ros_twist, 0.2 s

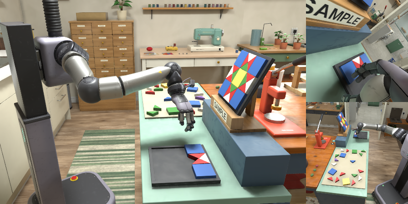R 274 -626 877, 0 -1 -100, -28 -96 1, 35, tips 13 15 104, 20 63 105, 5 63 105, -8 34 56. Base. Camera -278 -1200 1269, 54 76 -36, 81 -58 0

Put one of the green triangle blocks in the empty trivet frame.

twist: {linear: {x: 0.135, y: 0.235, z: 0.000}, angular: {x: 0.01, y: -0.02, z: 0.59}}
gripper: {position: 0.035}
thumb: {thumb_x: 0.000, thumb_y: 0.000, thumb_z: 0.000}
index: {index_x: 0.000, index_y: 0.000, index_z: 0.000}
middle: {middle_x: 0.000, middle_y: 0.000, middle_z: 0.000}
ring: {ring_x: 0.000, ring_y: 0.000, ring_z: 0.000}
cmd_vel: {linear: {x: 0.000, y: 0.000}, angular: {z: 0.00}}
